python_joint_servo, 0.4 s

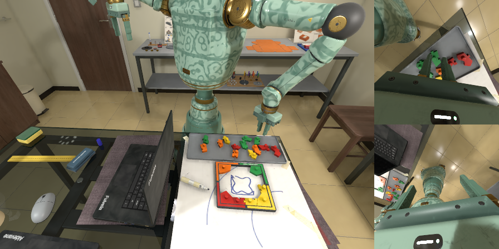R joints 121 39 -98 114 -103 110 -141, 386 -144 1207, 0 0 -100, 0 -100 0, 110. L joints 21 95 -106 125 11 -36 -92, 48 437 816, 0 1 -100, 14 99 1, 24. Torso joints 409. Base. Camera 733 708 1390, -49 -60 -63, -76 65 -3
right.servo_j([2.106, 0.672, -1.703, 1.991, -1.794, 1.914, -2.465])
right.gripper.move(0.110)
left.servo_j([0.364, 1.663, -1.842, 2.187, 0.198, -0.623, -1.605])
left.gripper.move(0.024)
torso.move(0.409)
base.move(0.000, 0.000, 0.000)

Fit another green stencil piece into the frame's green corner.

left.servo_j([0.355, 1.621, -1.859, 2.157, 0.148, -0.635, -1.554])
